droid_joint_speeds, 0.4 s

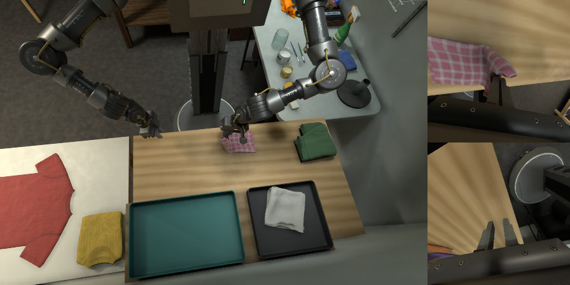R joints 56 59 -102 111 -38 -17 48, 365 -293 880, 6 34 -94, -98 18 0, 20. L joints 68 11 -107 92 -52 -16 -26, 416 7 892, -5 -29 -96, -17 -94 29, 3. Torso joints 914. Base. Camera 827 -165 1831, -37 11 -92, 16 99 5

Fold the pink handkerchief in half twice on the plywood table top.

[0.00, -0.01, 0.00, 0.00, -0.01, -0.01, 0.01, 0.82, 0.00, 0.05, 0.01, 0.03, 0.03, 0.00, -0.03, 1.00, 0.000, 0.000, 0.000, 0.000]
